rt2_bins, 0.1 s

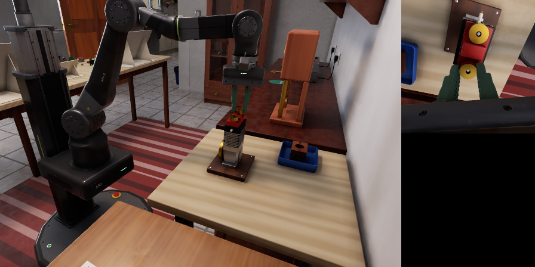R 637 121 193, 0 -1 -100, -90 -43 0, 23. Base. Camera 871 -540 448, -43 78 -45, 87 49 2

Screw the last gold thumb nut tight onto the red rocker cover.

0 128 128 128 129 128 87 218 128 128 128
